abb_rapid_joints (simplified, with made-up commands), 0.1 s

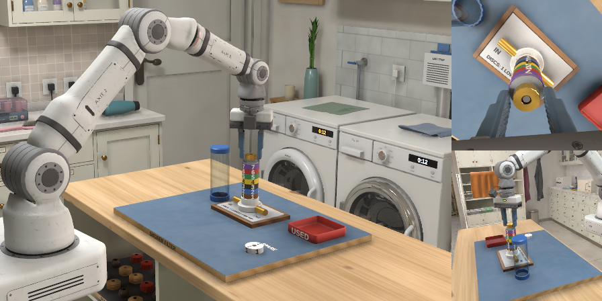R joints 0 41 75 0 64 142, 700 -1 193, 0 0 -100, 62 -79 -1, 37. Torso joints 575. Camera -637 -1317 683, 66 70 -25, 73 -69 1
MoveAbsJ [0.1,41.0,74.8,0.2,64.4,141.6], v10, fine, tool0;
g_MoveTo 37.2;
Set_torso [575.4];

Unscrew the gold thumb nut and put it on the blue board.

MoveAbsJ [0.1,40.9,74.8,0.2,64.3,142.9], v10, fine, tool0;
